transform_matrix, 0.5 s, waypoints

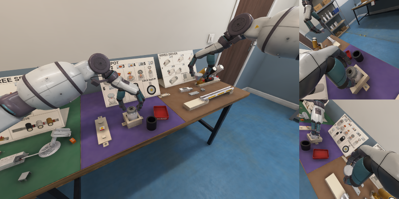R 800 -403 1035, 0 0 -100, 72 70 -1, 41, tips 22 27 153, 33 89 154, 9 89 154. L 727 -2 905, -1 0 -100, 3 100 0, 54, tips 21 -21 153, 33 -96 154, 9 -95 154. Base. Camera 262 -16 1260, 82 -15 -56, -18 -98 0
right matrix: -0.698 0.716 -0.004 0.800 0.716 0.698 -0.005 -0.403 -0.001 -0.006 -1.000 1.035; gripper: 0.041; thumb: 0.022 0.027 0.153; index: 0.033 0.089 0.154; middle: 0.009 0.089 0.154
left matrix: -0.999 0.034 -0.009 0.727 0.034 0.999 0.002 -0.002 0.009 0.002 -1.000 0.905; gripper: 0.054; thumb: 0.021 -0.021 0.153; index: 0.033 -0.096 0.154; middle: 0.009 -0.095 0.154
base: 0.000 0.000 0.000

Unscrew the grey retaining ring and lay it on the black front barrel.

right matrix: -0.699 0.715 -0.010 0.800 0.715 0.699 0.001 -0.403 0.007 -0.006 -1.000 1.035; gripper: 0.027; thumb: 0.022 0.037 0.152; index: 0.033 0.083 0.153; middle: 0.009 0.084 0.152
left matrix: -1.000 0.031 -0.005 0.727 0.031 1.000 0.007 -0.002 0.005 0.006 -1.000 0.900; gripper: 0.042; thumb: 0.021 -0.028 0.153; index: 0.033 -0.088 0.154; middle: 0.009 -0.087 0.154
